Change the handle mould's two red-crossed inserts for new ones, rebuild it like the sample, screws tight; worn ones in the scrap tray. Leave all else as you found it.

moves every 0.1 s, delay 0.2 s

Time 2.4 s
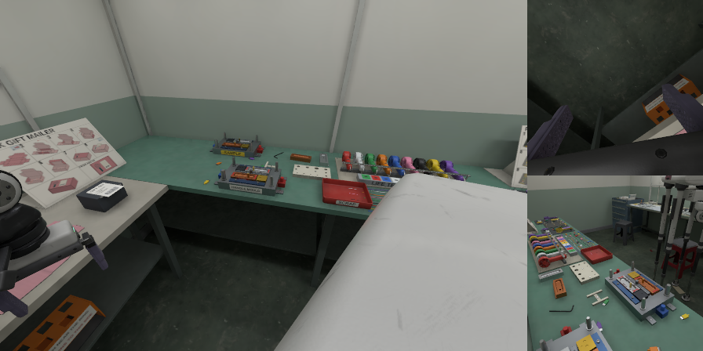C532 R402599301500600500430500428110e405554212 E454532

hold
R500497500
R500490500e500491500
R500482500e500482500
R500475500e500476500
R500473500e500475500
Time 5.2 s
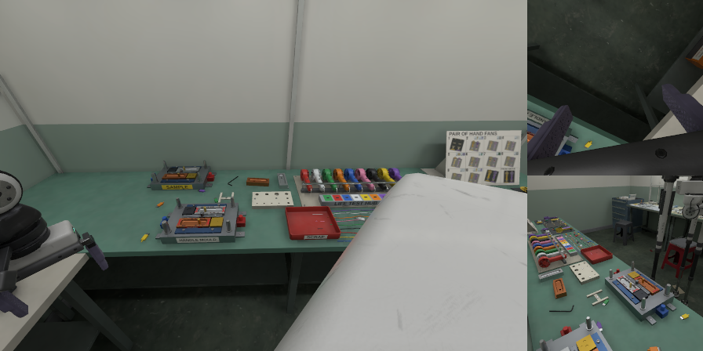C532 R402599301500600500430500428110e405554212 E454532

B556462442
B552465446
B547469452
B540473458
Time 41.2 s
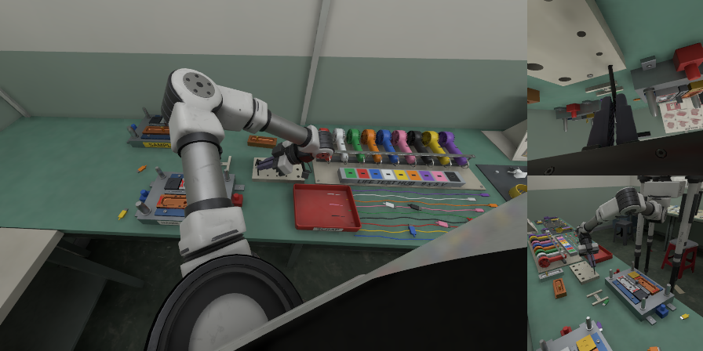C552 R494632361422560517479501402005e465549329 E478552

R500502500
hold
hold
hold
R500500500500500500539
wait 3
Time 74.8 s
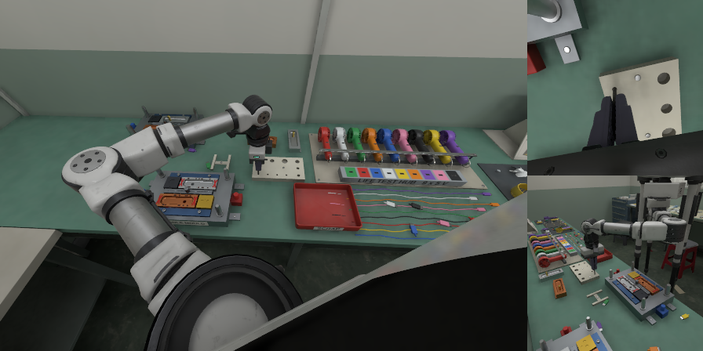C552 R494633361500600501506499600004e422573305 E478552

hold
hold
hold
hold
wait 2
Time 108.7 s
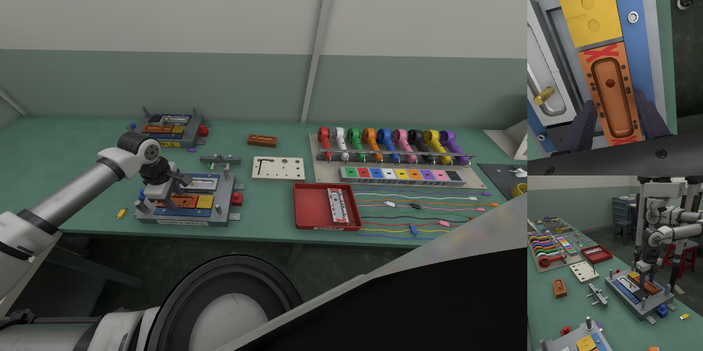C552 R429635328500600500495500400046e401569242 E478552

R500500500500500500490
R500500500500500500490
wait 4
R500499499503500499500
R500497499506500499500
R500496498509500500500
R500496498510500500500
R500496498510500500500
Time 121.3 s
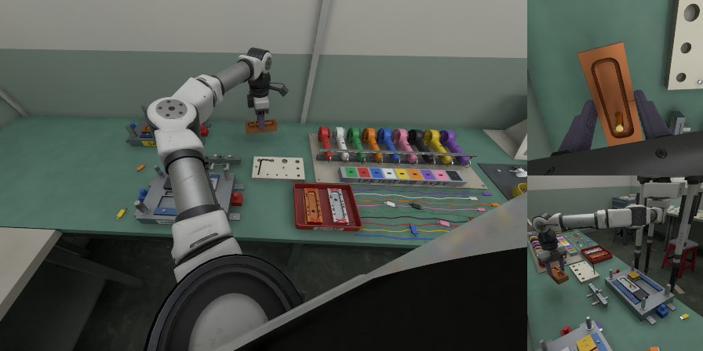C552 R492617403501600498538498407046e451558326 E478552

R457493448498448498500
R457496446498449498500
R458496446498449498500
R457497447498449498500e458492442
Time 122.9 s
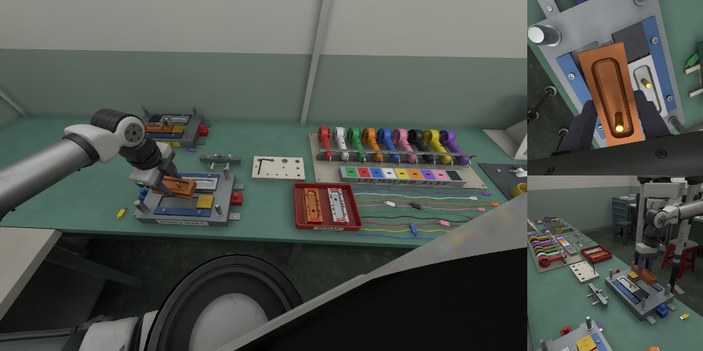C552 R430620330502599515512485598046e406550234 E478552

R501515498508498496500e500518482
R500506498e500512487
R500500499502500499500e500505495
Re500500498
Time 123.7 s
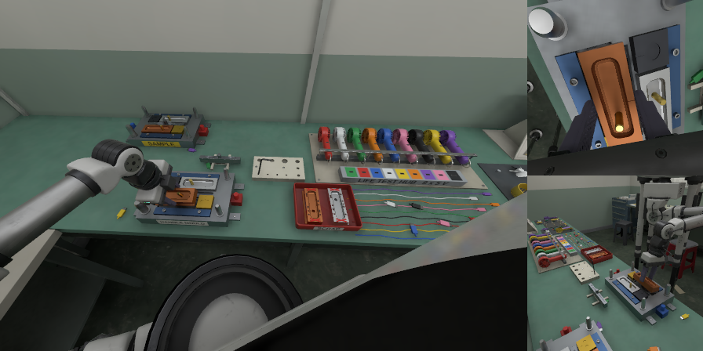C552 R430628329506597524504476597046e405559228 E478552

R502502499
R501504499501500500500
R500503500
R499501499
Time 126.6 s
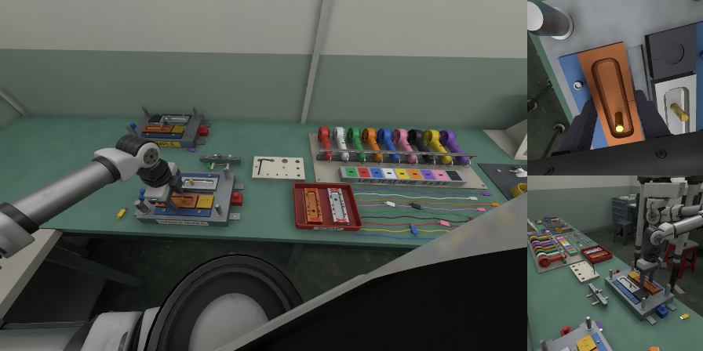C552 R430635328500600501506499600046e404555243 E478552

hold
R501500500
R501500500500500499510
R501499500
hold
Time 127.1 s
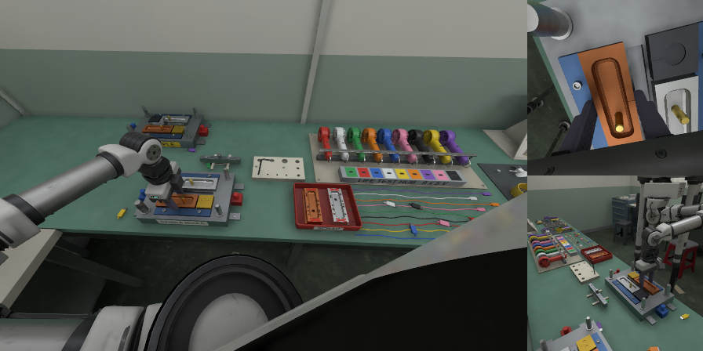C552 R430635328500600501506499600046e404555244 E478552

hold
R500500500500500500500
hold
hold
R500490499
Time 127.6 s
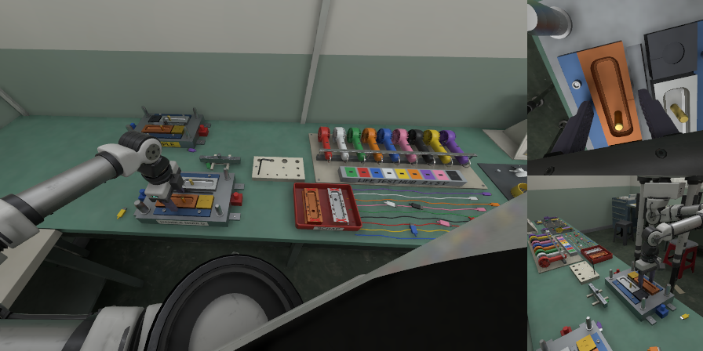C552 R430635328500600501506499600056e404555244 E478552

R501479501500503500500
R504472508500511500500
R510474518500521500474
R518484536500533500500
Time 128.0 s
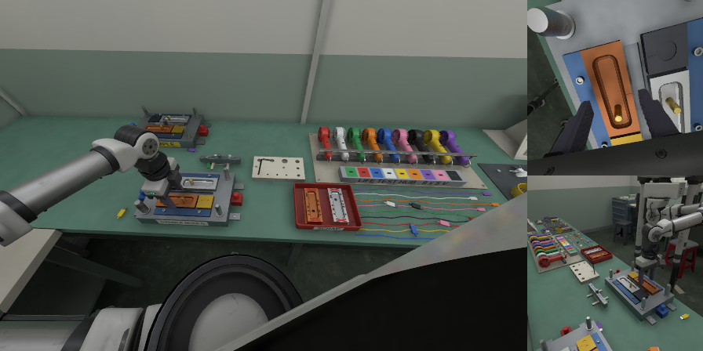C552 R431628329500600501512499599056e404552244 E478552

R525493551500542500500
R530500560500547500500
R531501562500547501500
R531500562501547501500
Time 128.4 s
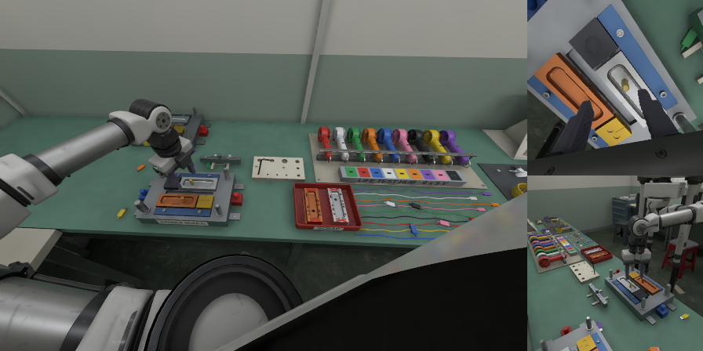C552 R440624347501600500561499579040e406554264 E478552

R531501560501547500500
R527506555501545500500
R522512546501541500500
R514517529501531501500
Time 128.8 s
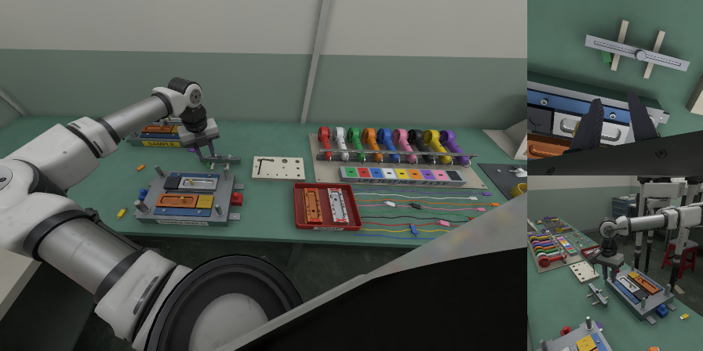C552 R453625373500600500598500519030e413559289 E478552

R506520514501520500500
R501514504501509500500
hold
hold
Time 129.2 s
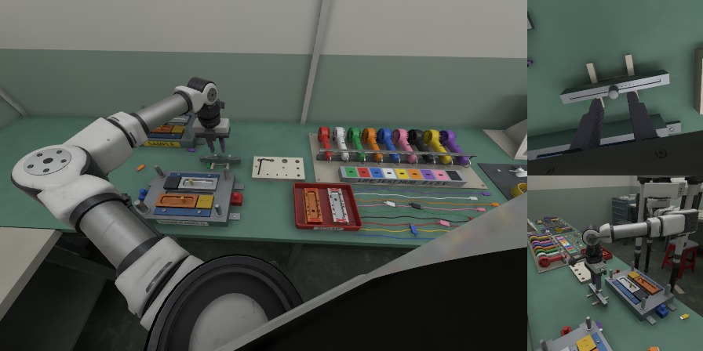C552 R456631379501600500600500494030e417564297 E478552

hold
R498507499
R498514499499500500500
R499518499
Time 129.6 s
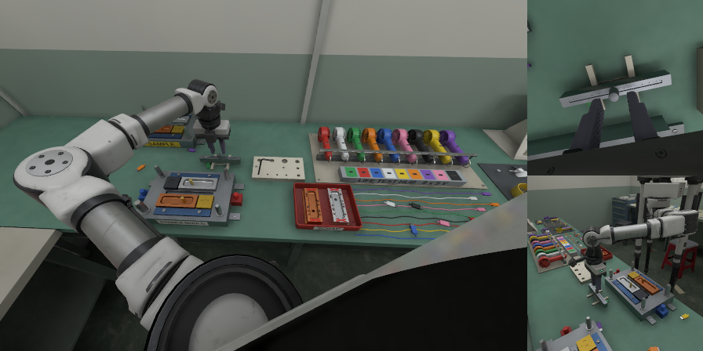C552 R456632379500600501600500494030e417565297 E478552

R500516500
R500510500
hold
hold
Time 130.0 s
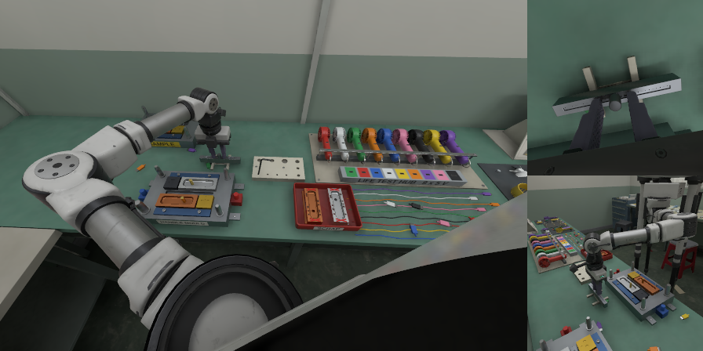C552 R456638379500600500600500494030e417568298 E478552

R500500500500499500470
hold
hold
hold
hold
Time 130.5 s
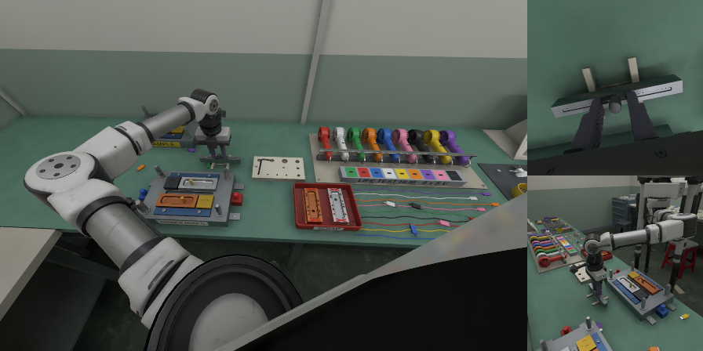C552 R456638379500600500600500495014e417568298 E478552

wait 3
R500491500
R500481500
R500464500
R499451498
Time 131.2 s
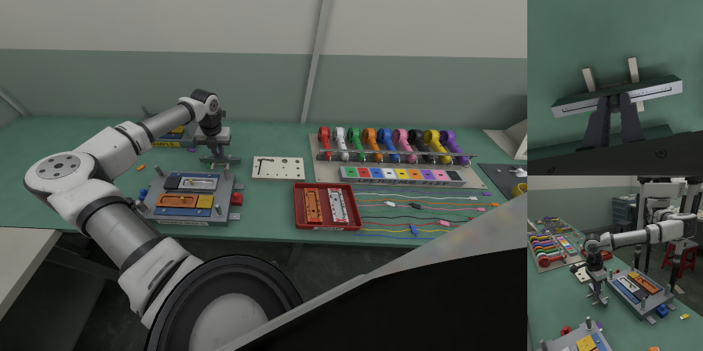C552 R456636379500600500600500495013e417566297 E478552

R495444488
R489448475
R481465457e481484458
R475484445
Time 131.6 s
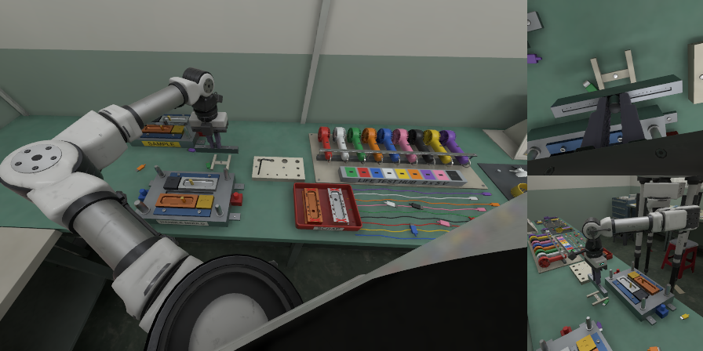C552 R454616374500600500600500495013e415556292 E478552

R472496438
R472499437500501500500
R474503440
R477510447
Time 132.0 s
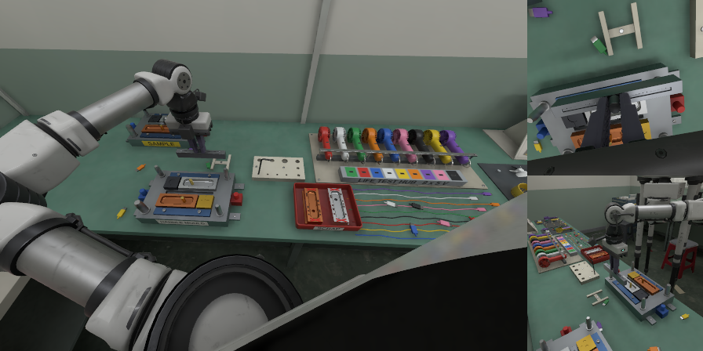C552 R445611354500600500600500495013e407554268 E478552

R485522466
R493531485
R499531497
R500524500
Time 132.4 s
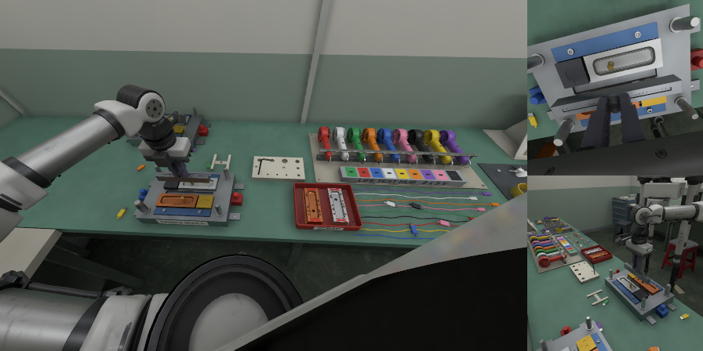C552 R437617337500600501600500494013e403558252 E478552

R500512499
hold
hold
hold
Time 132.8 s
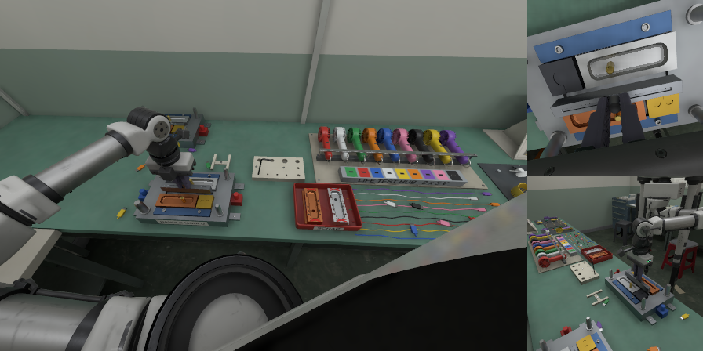C552 R437626336501600500600500494013e403561252 E478552

R500505500500499501500
R499512500
R500514500
R500510500
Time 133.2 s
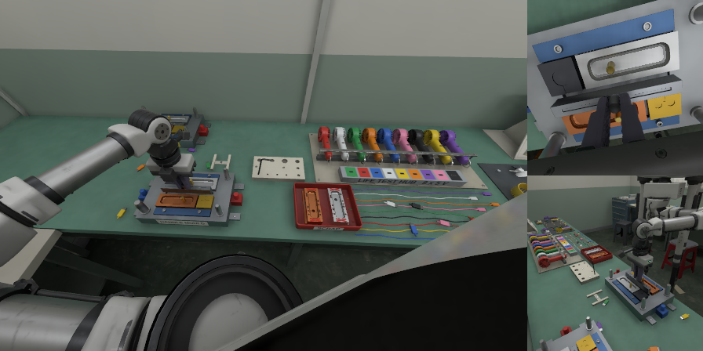C552 R437629336500600500600500495013e402562252 E478552

R500508500
R500508499
R500505500
hold
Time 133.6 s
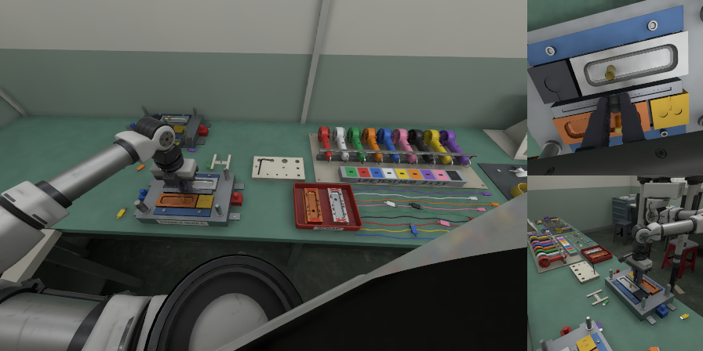C552 R437633336500600500600500495013e402564253 E478552

hold
R500503500500500500517
hold
hold
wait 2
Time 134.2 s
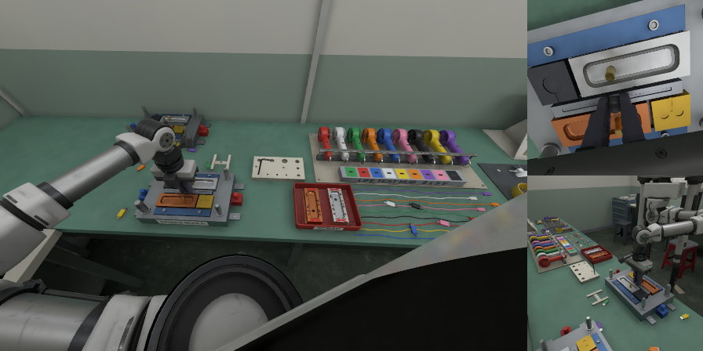C552 R436633336500600500600500495017e402564253 E478552

hold
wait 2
R500491500
R500479500500498500500
R501466500500492500500
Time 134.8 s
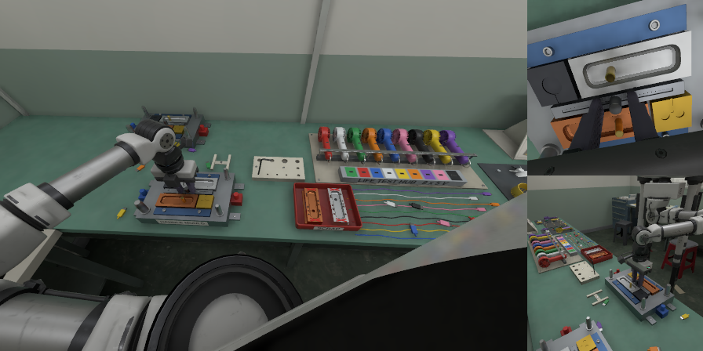C552 R437633336500600500600500495030e402564253 E478552

R507461502501485500500
R525470510502474501500
R544483519503465501500
R557494524504461501500e511483545
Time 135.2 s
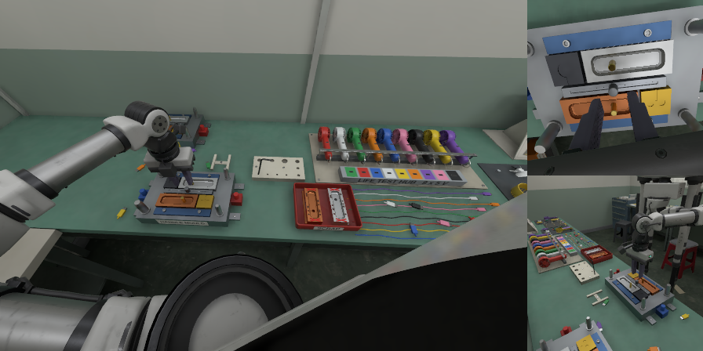C552 R443619339499600502598501522030e404556254 E478552

R560498525504460502500e515484552
R561500525504460502500
R561500525503460502500e525491562
R560500525503460502500e529501564
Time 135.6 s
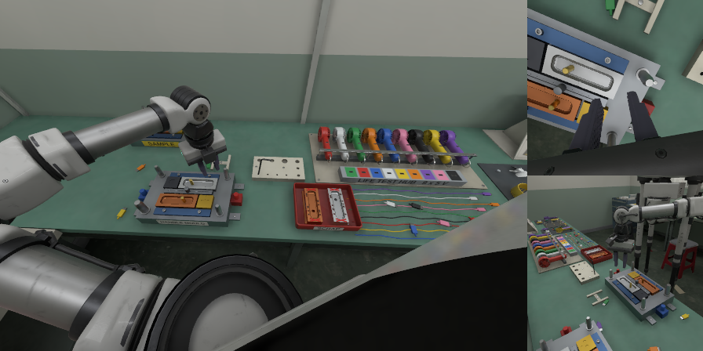C552 R467618348494600506572501570030e410548274 E478552

R559500524502460503500e535499562
R555500522502463503500
R550500519501467503500
R536504513501475502500
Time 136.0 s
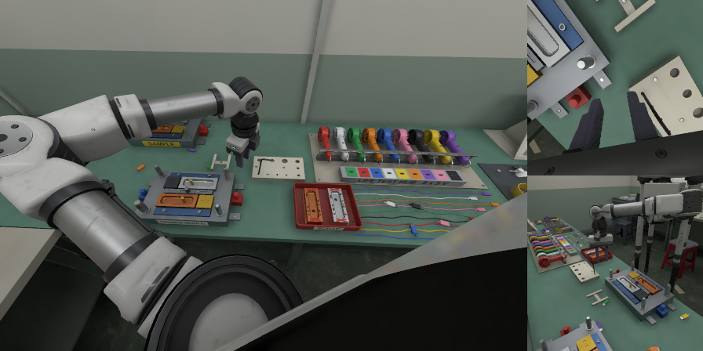C552 R487617357488599503532501595030e424546299 E478552

R521506508501483501500
R508505504501491500500
hold
hold
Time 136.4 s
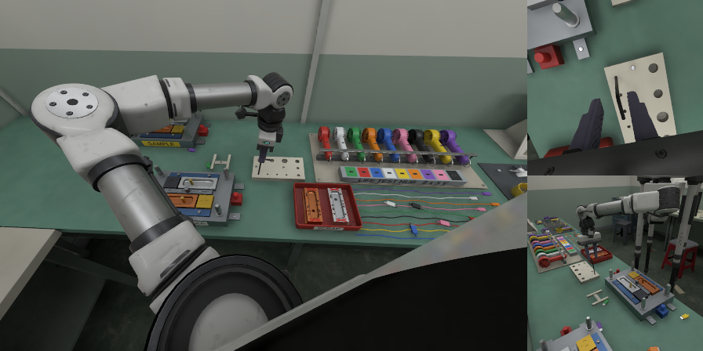C552 R498619361485599501506500600030e433545309 E478552

R500500500500500500500
R500500500
R499504500499500500500
R497511501498501500500
R496519501498501500490
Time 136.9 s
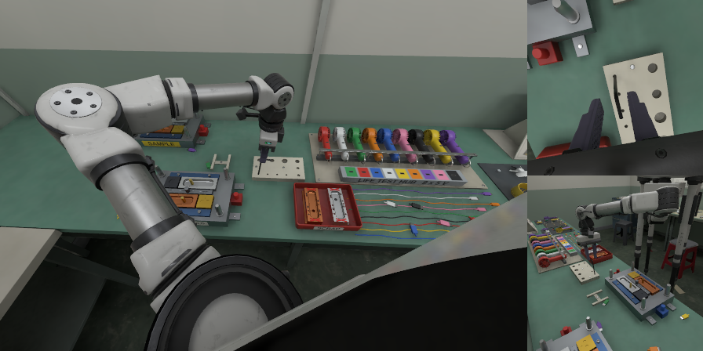C552 R497620361485599500505500600030e433546309 E478552

R495524501
R496526500
R496524500
R498518500
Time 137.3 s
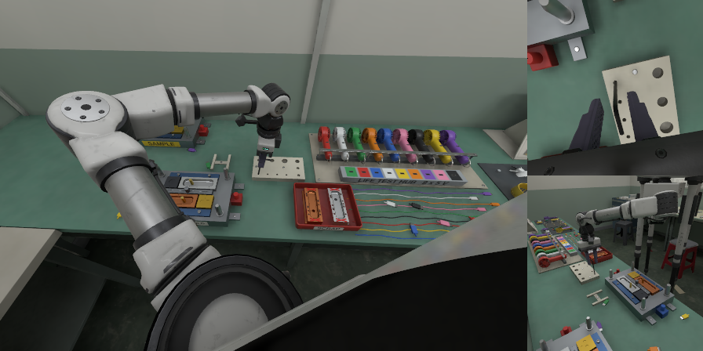C552 R496628361485599499506502600028e433550311 E478552

hold
hold
hold
R500500500500500500480
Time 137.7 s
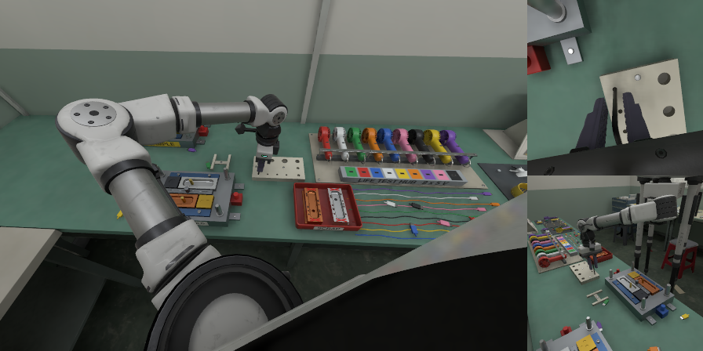C552 R495633361485599499506502600020e432552311 E478552

hold
hold
hold
hold
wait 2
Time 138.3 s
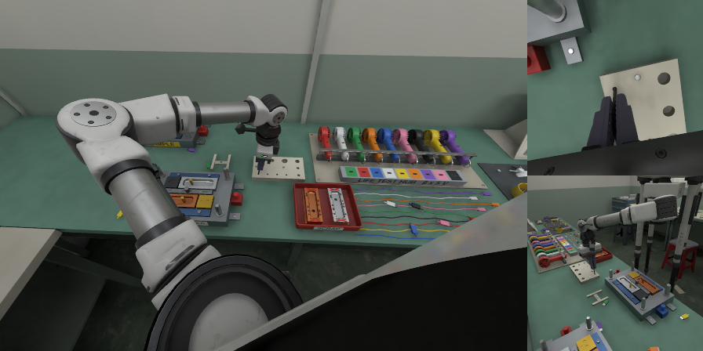C552 R495633361485599499506502600005e433552311 E478552

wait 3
R501493500
R501486500
R502478500500499499500
R499475498500497499500
R490472490500493498500
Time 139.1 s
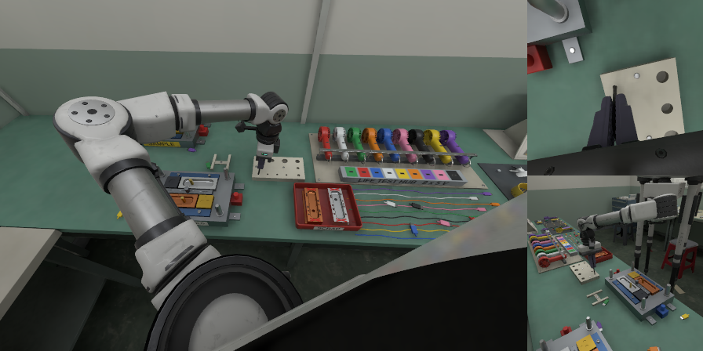C552 R496630361485599499506502600004e433550310 E478552

R477473479500490497500
R465482467500488496500e466491455
R456493459501486496500e461497445
R452500455501486497500
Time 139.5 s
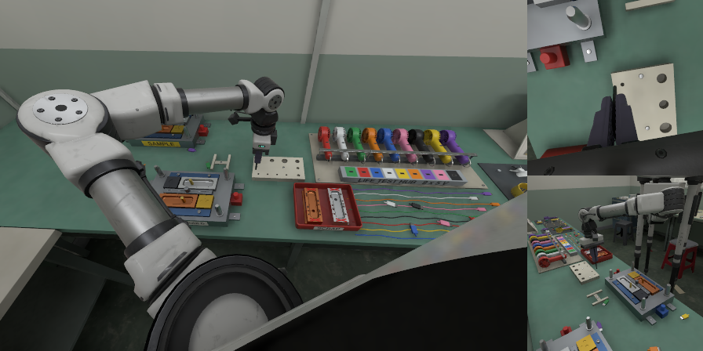C552 R488618354489599498494501600004e425544299 E478552

R451500455501486497500
R452500455500486497500
R452500456501486496500
R454501457501487497500e483507424
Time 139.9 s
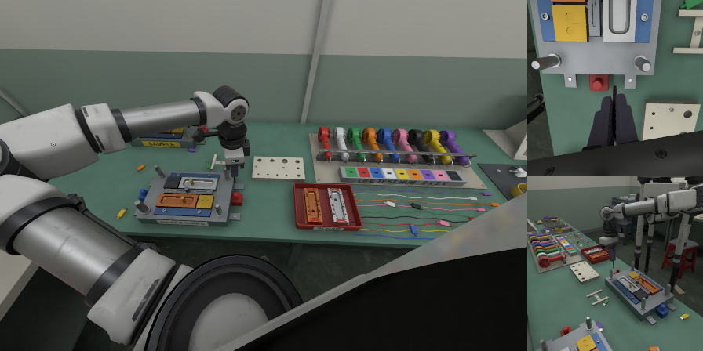C552 R468618335495600498474501597004e411544272 E478552

R457501460501488497500
R468505471501490498500
R480509482500493499500
R491508492
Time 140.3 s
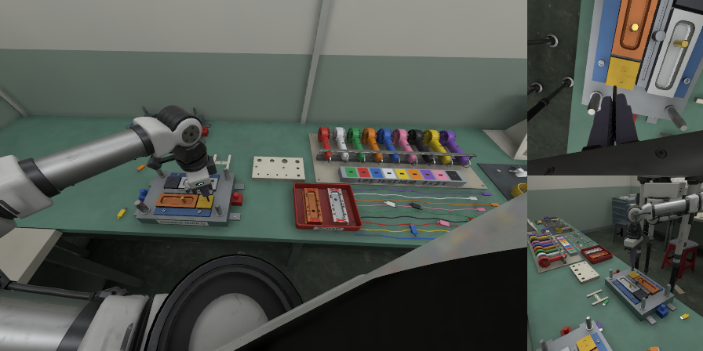C552 R452619320500600500458500591004e406547244 E478552

R497504498500499500500
hold
hold
hold
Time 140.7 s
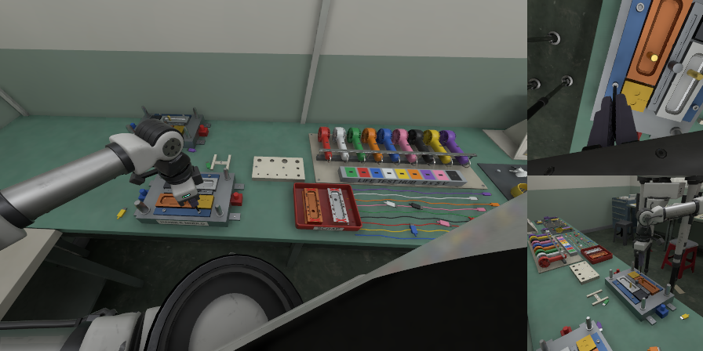C552 R450621318500600500455500589004e406548240 E478552

hold
R500502500
R500504500
R500505500
R500504500
R500504500
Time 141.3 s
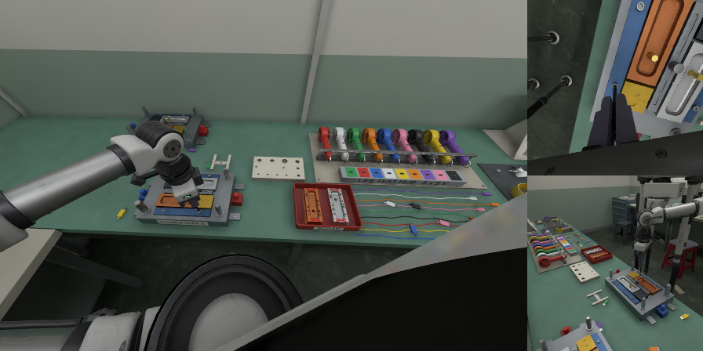C552 R450622318500600500455500589004e406548241 E478552

R500503500
R500502500
hold
hold
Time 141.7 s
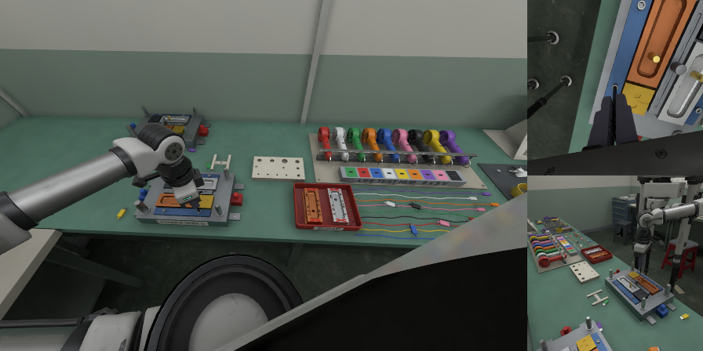C552 R450624318500600500455500589004e406549241 E478552

R500500500500521499500
R500500499500543500500
R500500499500555500500
R500500499500556500500e495518498
R500500499500556500500
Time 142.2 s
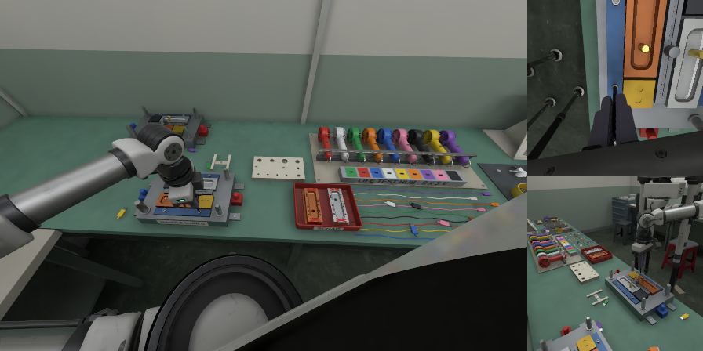C552 R450624318500600500511500599004e405552240 E478552

R499500499500555500500
R499500499500555500500
R499500500500556500500
R499500500500556500500
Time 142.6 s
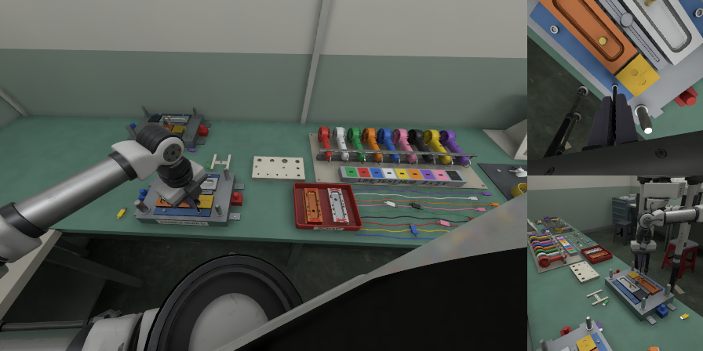C552 R449623318500600501577499564004e403559240 E478552

R499500500500556500500
R499500500500556501500
R499500500500556501500e498515503
R499500500500556501500
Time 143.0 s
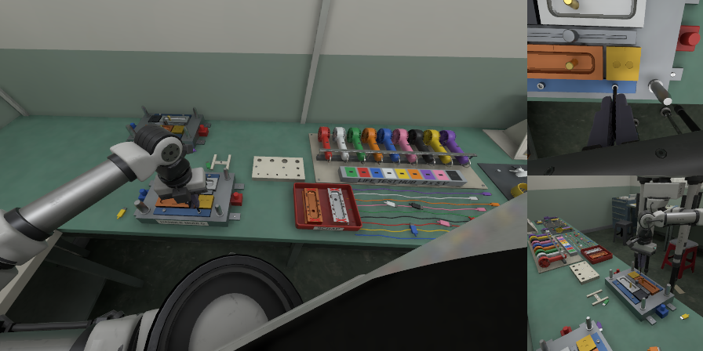C552 R449623318501600500600499491004e402563240 E478552

R499500500500556500500
R499501500500556500500
R500501500500556500500
R500501500500556501500
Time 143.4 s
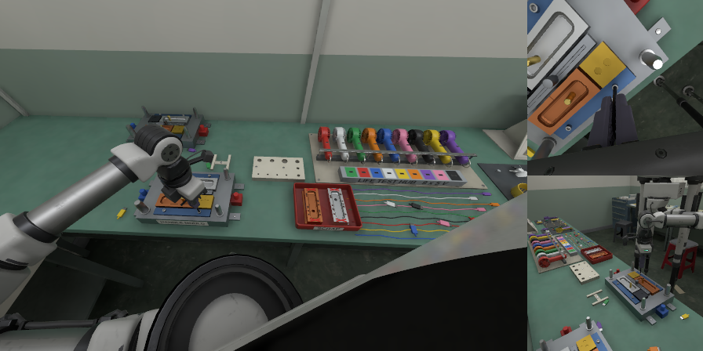C552 R449624318501600500571500430004e402569240 E478552

R500501500500556501500
R500501500500556500500
R500501500500556500500
R500501500500555500500
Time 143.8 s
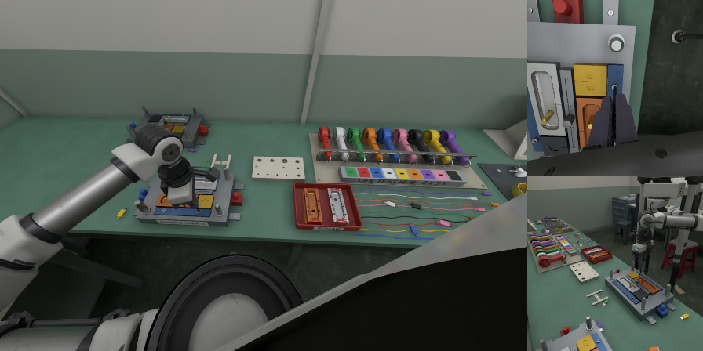C552 R449624318501600500501500400004e401572241 E478552

R500501500500554500500
R500501500500546500500e500510503
R500501500500535500500
R500501500500520500500
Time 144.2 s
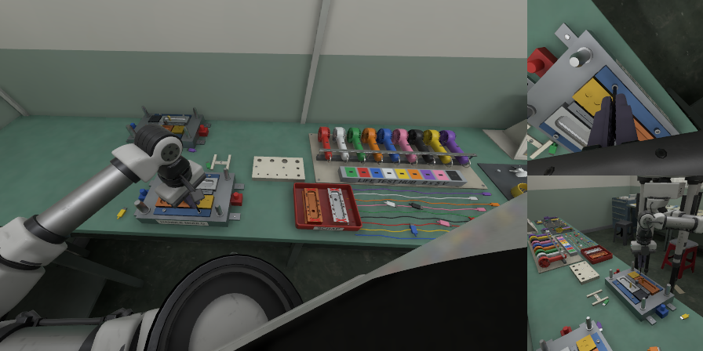C552 R449624318501600500435501424004e401575242 E478552

hold
hold
hold
R500500499499494501500
